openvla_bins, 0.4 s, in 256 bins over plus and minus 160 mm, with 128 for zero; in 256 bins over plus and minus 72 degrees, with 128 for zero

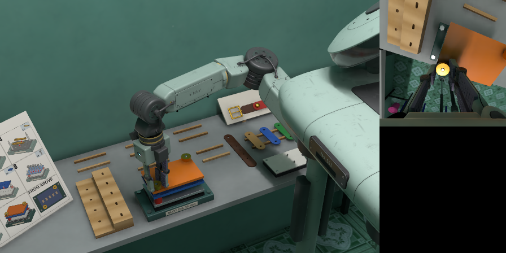R -93 154 1328, 5 82 56, 73 -41 54, 27. Base. Camera 1774, -5 -82 -57

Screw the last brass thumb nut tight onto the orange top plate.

128 128 128 132 199 176 33 128 128 128
